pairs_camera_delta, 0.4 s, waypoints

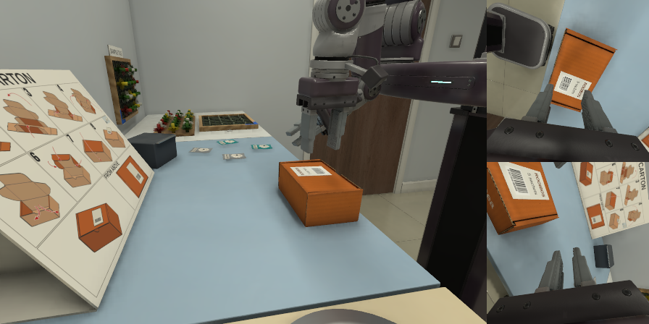R 129 -62 638, -81 58 -10, -55 -80 -24, 20. L 150 -36 499, 0 92 40, -94 13 -30, 50. Base. Camera 258, -2 -94 -34

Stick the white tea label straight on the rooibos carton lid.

R: position x=+0 y=+0 z=+0 | L: position x=-18 y=-44 z=-61 rotation rx=-0.1 ry=+0.0 rz=-0.3 | base forward=+0 left=+0 turn_left=+0.0
